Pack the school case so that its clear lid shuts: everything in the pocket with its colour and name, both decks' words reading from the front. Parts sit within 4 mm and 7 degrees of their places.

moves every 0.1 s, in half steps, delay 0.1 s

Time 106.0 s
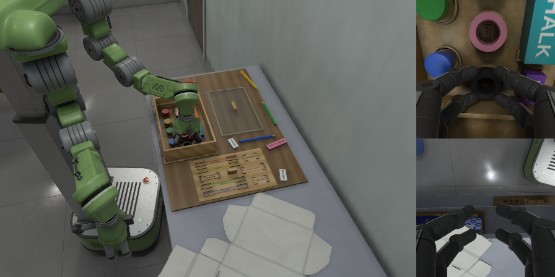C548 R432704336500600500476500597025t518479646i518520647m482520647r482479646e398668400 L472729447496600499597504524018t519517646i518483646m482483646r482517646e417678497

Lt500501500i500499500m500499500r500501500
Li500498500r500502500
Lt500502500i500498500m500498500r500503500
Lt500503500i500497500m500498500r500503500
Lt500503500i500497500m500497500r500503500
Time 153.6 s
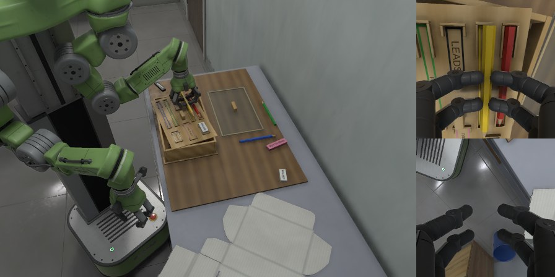C548 R439704357500600500592500461030t518477647i518523646m482523646r482476646e374667389 L471712489508600504592491538006t519512630i518490630m482490630r482511631e400679461

L494514499498498499500
L496516498
L498518499
L499514502
L497508501
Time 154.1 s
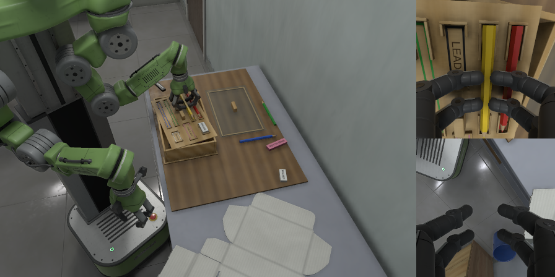C548 R439704357500600500592500461030t518477647i518523646m482523646r482476646e374667389 L470715489508600503592491539006t519512630i518490630m482490630r482511631e399682460

L497504501
hold
hold
Lt500497498i500505498m500506497r500493496
Lt500499499i500502499m500502499r500497499
Lt500501500i500499500m500499500r500501500
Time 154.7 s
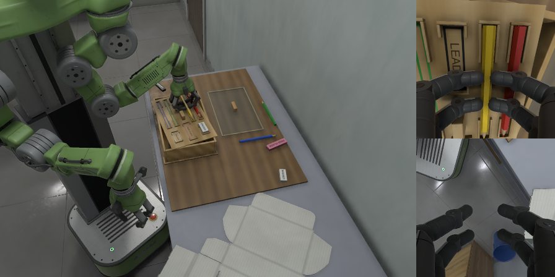C548 R439704357500600500592500461030t518477647i518523646m482523646r482476646e374667389 L470717489508600503592491538006t519512630i518490630m482490630r482511631e399683460

Lt500502500
Lt500502500i500498500m500498500r500503500
Lt500503500i500497500m500497500r500503500
Lt500503500i500496500m500496500r500504500
hold
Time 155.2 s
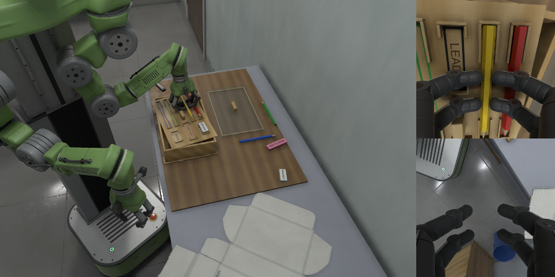C548 R439704357500600500592500461030t518477647i518523646m482523646r482476646e374667389 L470717489508600503592491538010t519514630i518488630m482488631r482513631e399683460

hold
hold
L500498500
L500488500
L501478503i500499500m500499500r500501500
L513476506
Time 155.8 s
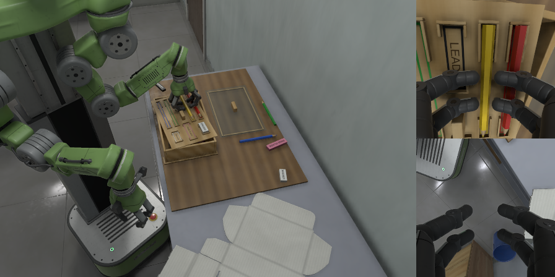C548 R439704357500600500592500461030t518477647i518523646m482523646r482476646e374667389 L470715489508600503592491539015t519517630i518485630m482485631r482516631e399681460

L530480512i500498500
L556488523
L582496534
L598498537499502502500
L605498536498504504500
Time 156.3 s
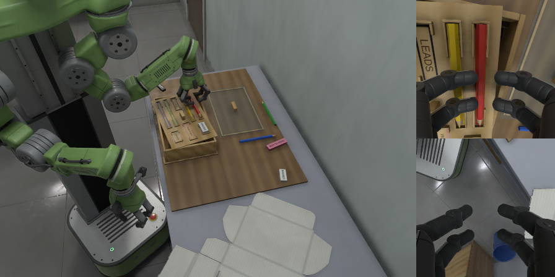C548 R438704357500600500592500461030t518477647i518523646m482523646r482476646e374667389 L482712493508600503592492539017t519517630i518483630m482484631r482517631e412680465

L608498529498506504500
L608498520498506504500
L609498509498506504500e603480531
L611500501499506502500e601472526
L611502497499506502500e601474521
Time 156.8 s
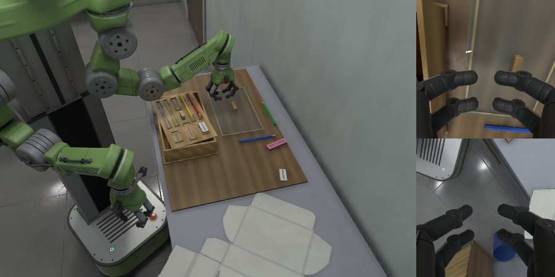C548 R439704357500600500592500461030t518477647i518523646m482523646r482476646e374667389 L514712500501600500594499534017t519517630i518483630m482484631r482517631e447673477

L609504496498506504500
L610508494498506504500
L610514494499506502500
L606522494499506502500
L600530496499506502500
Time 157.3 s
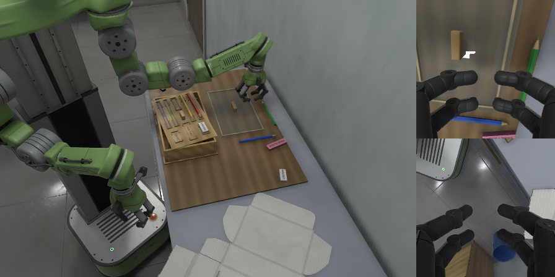C548 R439704357500600500592500461030t518477647i518523646m482523646r482476646e374667389 L541715498495600499596505529017t519517630i518483630m482484631r482517631e470668481

L585542495
L563548495501502498500
L535542497499502497500
L512530499
L500516500
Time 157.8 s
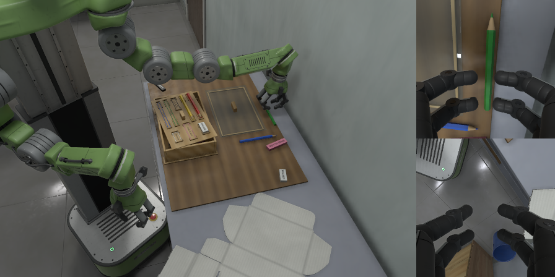C548 R439704357500600500592500461030t518477647i518523646m482523646r482476646e373667389 L561726497492600498596509525017t519517630i518483630m482484631r482517631e490661483

hold
L498498499501500498500
hold
L497500501t499503500i500498500m500497500r500502500
L496512500
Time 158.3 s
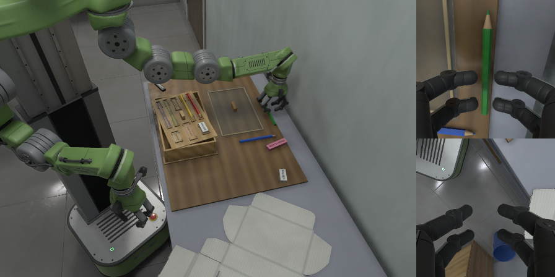C548 R439704357500600500592500461030t518477647i518523646m482523646r482476646e373667389 L561728497493600498597507525017t519517630i518483630m482484631r482517631e490663483

L494524499501502498500i500498500r500502500
L495530497
L496530498
L497524501
L496516500500500500500
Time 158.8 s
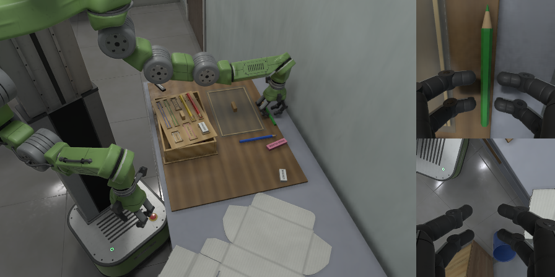C548 R439704357500600500592500461030t518477647i518523646m482523646r482476646e373667389 L561734497494600499597507524022t518520630i518481630m482481631r482519631e489665483

hold
hold
L497498501
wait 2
Lt500496501i500503500m500503500r500497500
Lt500494501i500505500m500505500r500495500
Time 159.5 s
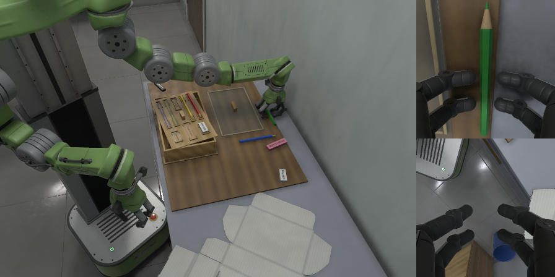C548 R439704357500600500592500461030t518477647i518523646m482523646r482476646e373667389 L561737497493600499597507524022t518520630i518481630m482481631r482519631e489666483

Lm500505500r500495500
Lt501496500i500505500m500505500r500495500
Lt501502499i500505500m500505500r500495500
Li500505500m500505500r500500499
Lt500502499i500505500m500505500r500500499
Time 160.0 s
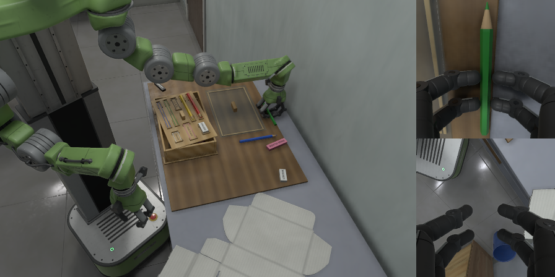C548 R439704357500600500592500461030t518477647i518523646m482523646r482476646e373667389 L561737497494600499597507524011t519515631i518487630m482487631r482514632e489665483

Li500505500m500501500
Lt500499500i500501500m500501499r500498499
Lt500497499i500502498m500503498r500495498
Lt500495498i500505496m500507496r500491496
Lt500494497i500507495m500508495r500490495
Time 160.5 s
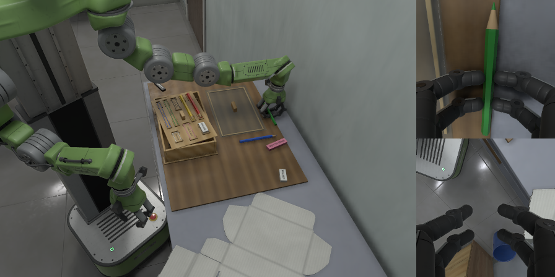C548 R439704357500600500592500461030t518477647i518523646m482523646r482476646e374667389 L561737497493600499597507524008t519515630i518492630m482491630r482515631e489666483

L496494498i500507496m500507496
L496480500i500506497
L496460500
L498428499
L498406499
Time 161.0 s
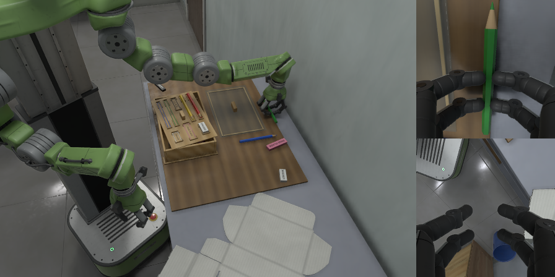C548 R439704357500600500592500461030t518477647i518523646m482523646r482476646e373667389 L561731497493600499597507524006t519514629i518492630m482492630r482513630e489665483

L497396501
L496400500
L496418500
L498442499
L498470499
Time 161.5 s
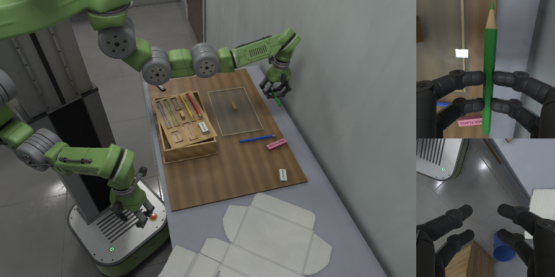C548 R439704357500600500592500461030t518477647i518523646m482523646r482476646e374667389 L561706497494600499597506524006t519514629i518492630m482492630r482513630e489654483

hold
hold
hold
hold
B500500505
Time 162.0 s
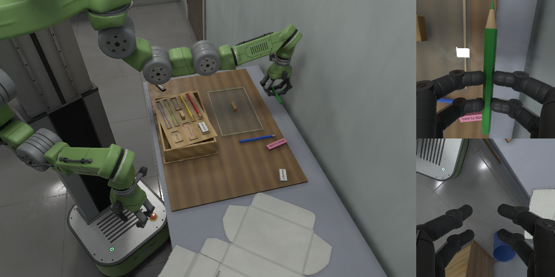C548 R439704357500600500592500461030t518477647i518523646m482523646r482476646e374667389 L561705497493600499597507524006t519514629i518492630m482492630r482513630e490653483

B500500513
B500500523
B500500532
B500500541
B500500549
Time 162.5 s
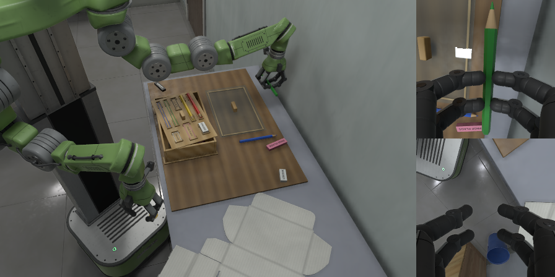C548 R447704364500600500595500470030t518477647i518523646m482523646r482476646e379667390 L555705515494600498594507533006t519514629i518492630m482492630r482513630e486653494

B500500556
B500500563
B500500569
B500500573
B499500577
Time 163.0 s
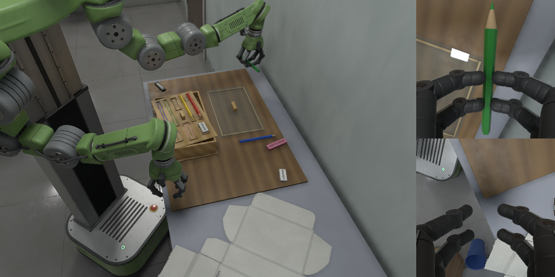C548 R466704384500600500600500493030t518477647i518523646m482523646r482476646e394667393 L534705557494600496583507555006t519514629i518492630m482492630r482513630e472653520

B499500579
B500500581
B500500582
B500500581
B500500579
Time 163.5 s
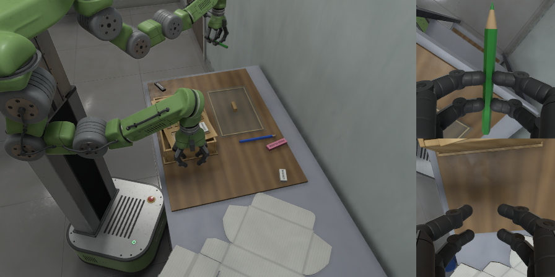C548 R481704416500600500597500524030t518477647i518523646m482523646r482476646e409667403 L494706601496600495563507577006t519514629i518492630m482492630r482513630e446653547

B500500576
B500500572
B500500566
L497496497 B499500560
B499500553
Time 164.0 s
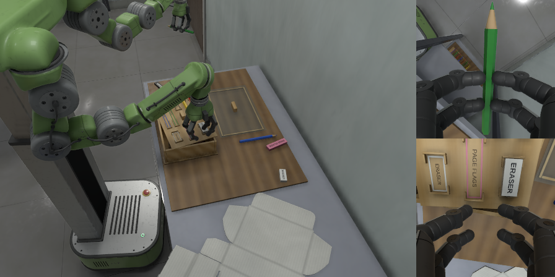C548 R486704443500600500589500546030t518477647i518523646m482523646r482476646e419667412 L455705626497600494543507590006t519514629i518492630m482492630r482513630e423653561

B500500546
B500500538
B500500529
B500500519
B500500509
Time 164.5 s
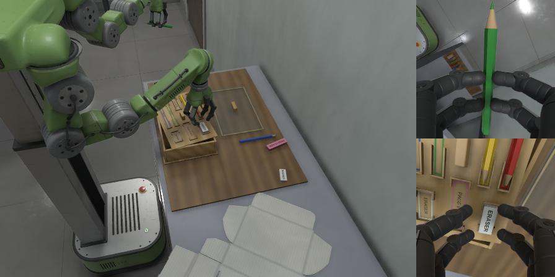C548 R485704460500600500581500559030t518477647i518523646m482523646r482476646e424667420 L427705637498600494529507595006t519514629i518492630m482492630r482513630e404653568

hold
hold
E498500
E484500
E459500
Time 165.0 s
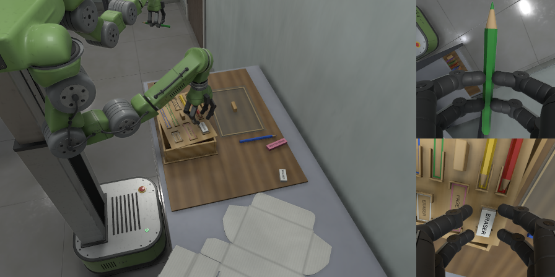C548 R485704461500600500580500559030t518477647i518523646m482523646r482476646e424667421 L426705637498600494528507596006t519514629i518492630m482492630r482513630e402653568

E427500
E395501
E369501
E351501
E343501
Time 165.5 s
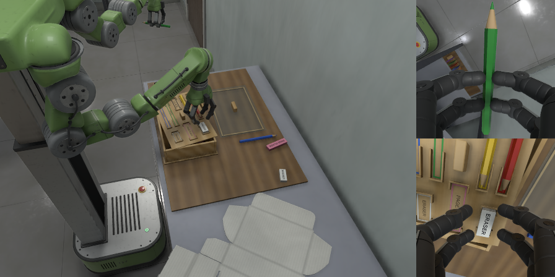C548 R485704461500600500580500559030t518477647i518523646m482523646r482476646e424667421 L426705637498600494528507596006t519514629i518492630m482492630r482513630e402653568

E344501
E355500
E375500
E403500
E437500
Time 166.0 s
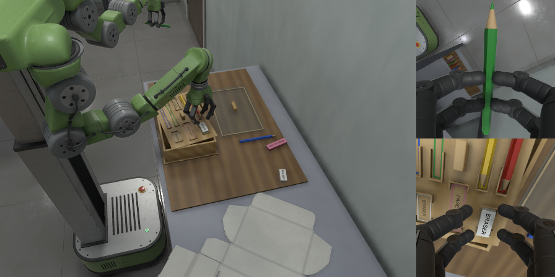C548 R485704461500600500580500559030t518477647i518523646m482523646r482476646e424667421 L426705637498600494528507596006t519514629i518492630m482492630r482513630e402653568

hold
hold
hold
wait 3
R500500496 L498498496
R505500488 L503498486
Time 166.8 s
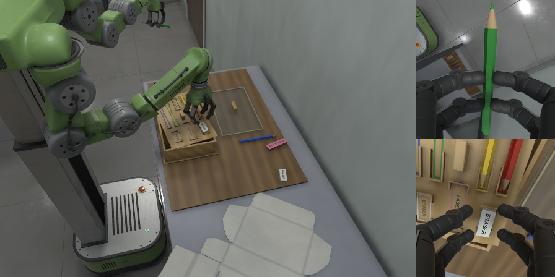C548 R485704461500600500580500559030t518477647i518523646m482523646r482476646e424667421 L426705637498600494528507596006t519514629i518492630m482492630r482513630e402653568

R512498477 L510496473500498500500
R523498456 L519496453500494500500
R535498434 L527498434500488500500
R540500415 L536498414500480500500
R539500405 L541498405500474500500
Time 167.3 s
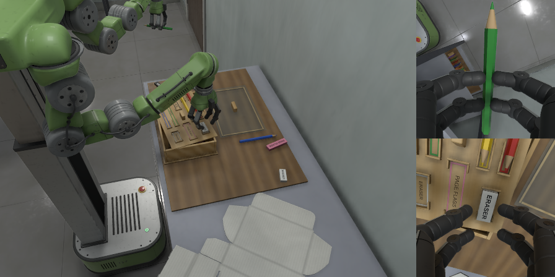C548 R490704452500600500580500559030t518477647i518523646m482523646r482476646e426667419 L430705628498600494524506597006t519514629i518492630m482492630r482513630e403658561

R531500408e512506477 L544498399500470500500
R522500421e509510481 L544498399500466500500
R514500443e507508486 L543498401498464500500
R507498464 L543498401498462500500
R501498484 L543500401500460500500
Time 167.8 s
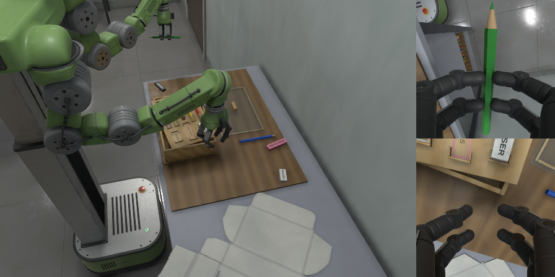C548 R499704430500600500580500559030t518477647i518523646m482523646r482476646e428668412 L443705599500600495492505600006t519514629i518492630m482492630r482513630e403667539

R498500494 L544500399500458500500
L546500399498456500500
L546500399498454500500
L544500399500454500500e494494449
L544500399500452500500
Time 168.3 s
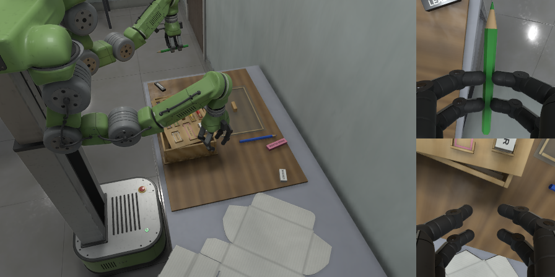C548 R499704429500600500580500559030t518477647i518523646m482523646r482476646e428668412 L454705576502600497457504590006t519514629i518492630m482492630r482513630e402670526

L543498401500452500500
L543500401498452502500
L543500401498452500500
L543500401500452500500m500507496r500493497
L540498399500452500500
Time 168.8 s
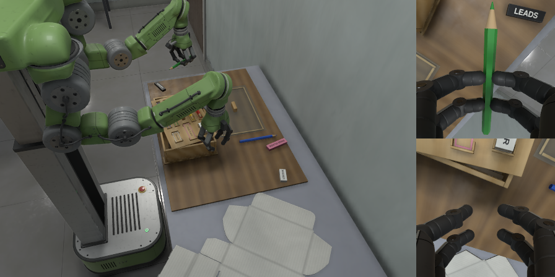C548 R499705429500600500580500559030t518477647i518523646m482523646r482476646e428668412 L467705546502600499419502559006t519514629i518492630m482492630r482513630e403672513

L534498396498452500500
L526498396498454500500
L520498395500454500500
L514500395500456500500
L508500392498458502500
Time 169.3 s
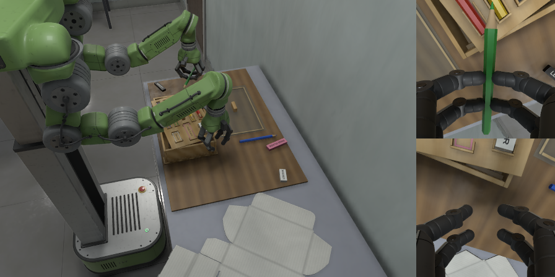C548 R499704429500600500580500559030t518477647i518523646m482523646r482476646e428668412 L475705518502600501402501520006t519514629i518492630m482492630r482513630e404672505

L502500392498460502500
L496502393498460500500
L485504399498464500500
L469504405498466500500
L443504430498470500500
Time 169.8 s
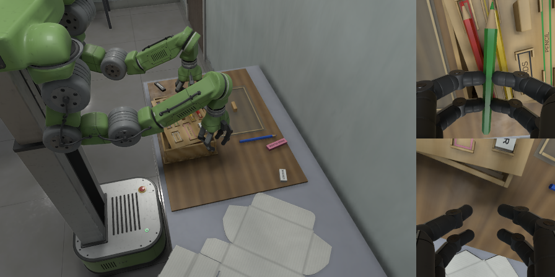C548 R499705429500600500580500559030t518477647i518523646m482523646r482476646e428668412 L475706492500600501401500487006t519514629i518492630m482492630r482513630e403671500

L421508456498474500500
L415514480498478502500
L424520496498482502500
L452522502498490502500
L478522502500496502500
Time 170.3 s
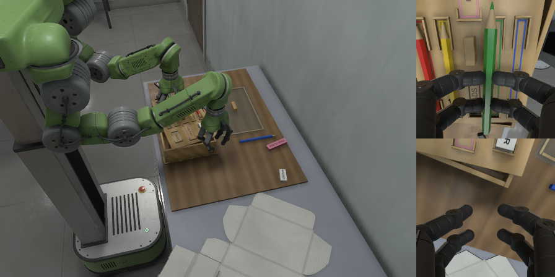C548 R499704429500600500580500559030t518477647i518523646m482523646r482476646e428668412 L457709481501600500407501464006t519514629i518492630m482492630r482513630e388675500

L494514500
L498504500
hold
hold
hold
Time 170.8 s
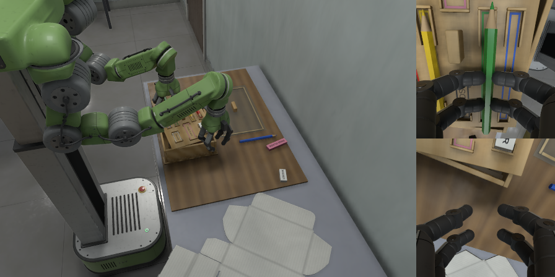C548 R499705429500600500580500559030t518477647i518523646m482523646r482476646e428668412 L454712481500600500407500463006t519514629i518492630m482492630r482513630e385677501

hold
R500498502 L498500502
R500498504
L498500502
hold
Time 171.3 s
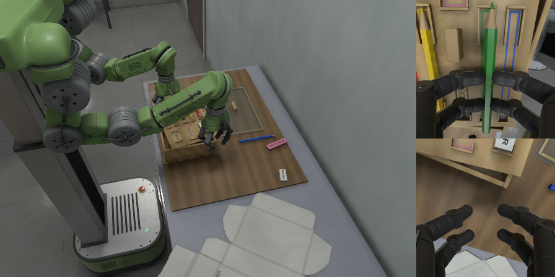C548 R499704429500600500580500559030t518477647i518523646m482523646r482476646e428668413 L454712481500600500407500463006t519514629i518492630m482492630r482513630e385677501

hold
hold
R498500500 L500506502500498494500
L502514504501498490500
L502518504
L500516502
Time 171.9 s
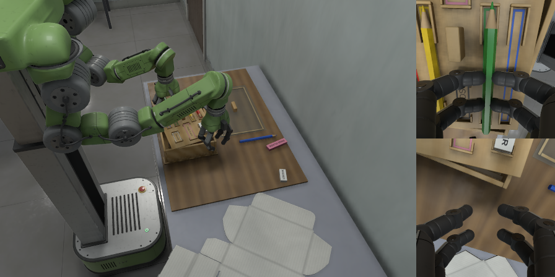C548 R499705429500600500580500559030t518477647i518523646m482523646r482476646e428668413 L455714482504600501408504462006t519514629i518492630m482492630r482513630e384682501

L498512500
L498508500
L498504500
hold
hold
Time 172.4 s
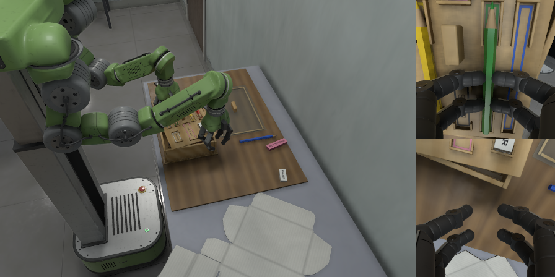C548 R499705429500600500580500559030t518477647i518523646m482523646r482476646e428668413 L455717482504600501408504462006t519514630i518492630m482492630r482513630e384683501

Rt500499500i500502500m500502500r500499500 Lt500497498i500505498m500506497r500495498
Lt500499499i500502499m500502499r500498499
Rt500499500 Lt500501500i500499500m500499500r500501500
hold
Lt500502500i500498500m500498500r500502500
Lt500503500i500497500m500497500r500503500
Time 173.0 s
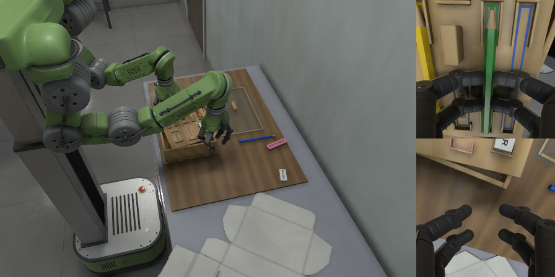C548 R499705429500600500580500559033t518476647i518525646m482525646r482476646e428668413 L455717482504600501408504462007t519515630i518491630m482491630r482514630e384683501

Lt500506500i500492500m500492500r500506500
Lt500506500i500489500m500490500r500507500
Lt500504501i500491501m500491501r500504501
hold
hold
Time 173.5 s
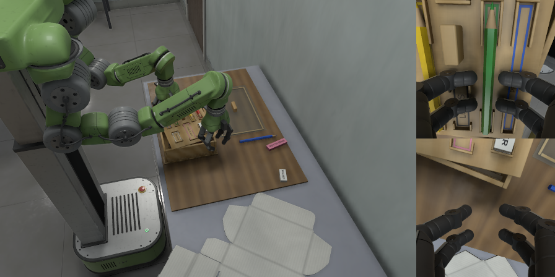C548 R499705429500600500580500559033t518476647i518525646m482525646r482476646e428668413 L455717482504600501408504462024t519521630i518481630m482481630r482521630e384683501

Li500499500
R500498498 L498498500i500499500
R505498492 L498488500
R513498481500498500500 L502476500500504500500
R529498464500492500500 L514464497500526500500
R542500449500484500500 L531458494500550500500
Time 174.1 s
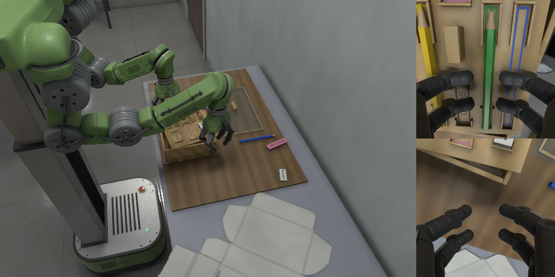C548 R501704426500600500580500561033t518476647i518525646m482525646r482476646e431667412 L455714482504600500406504465027t519522631i518479631m482479631r482521631e385680501

R557500434500472498500 L543464491500566500500
R566500425500462498500 L547474491500574500500
R568498421500456500500e531494486 L549482494500576500500e549478490
R566496421500452498500e529496486 L546486497500576500500e547484491
R568496421500450500500e529498484 L542490505500576500500e543486493
